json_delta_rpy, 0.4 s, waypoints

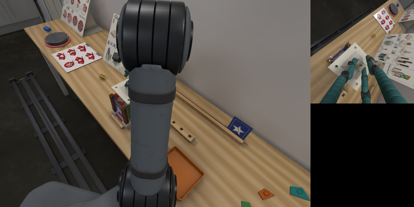R 589 86 1007, 34 49 -80, 47 66 59, 35. Base. Camera 81 -139 1490, 64 14 -76, 24 -97 2

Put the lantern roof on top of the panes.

{"arm": {"position": {"x": -24.7, "y": 17.0, "z": -15.5}, "rotation": {"roll": -0.4, "pitch": -0.2, "yaw": 0.5}, "grip": 0.00}, "base": {"forward": 0.0, "left": -0.1, "turn_left": 0.0}}
